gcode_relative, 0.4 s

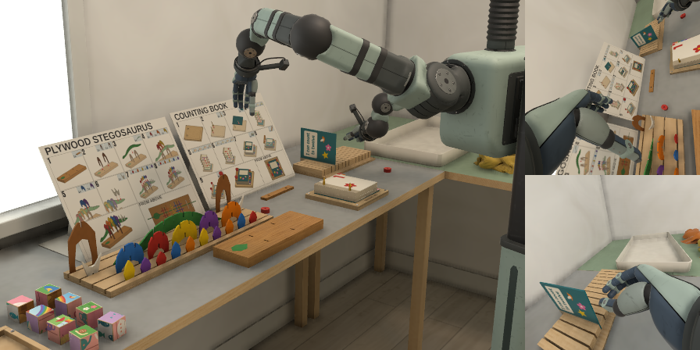R 703 -156 134, 84 21 -50, 24 -97 1, 7, tips 12 29 105, 20 49 105, 5 49 105, -8 33 55. L 530 372 325, 0 0 -100, -91 41 1, 81, tips 13 10 103, 18 -89 104, 3 -89 105, -11 -90 102. Base. Camera -914 1408 694, 76 -57 -30, -60 -80 0

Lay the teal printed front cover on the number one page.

T1 G91 G1 X18.7 Y6.0 Z-5.9 A0.3 B-0.2 C0.0 S6.9
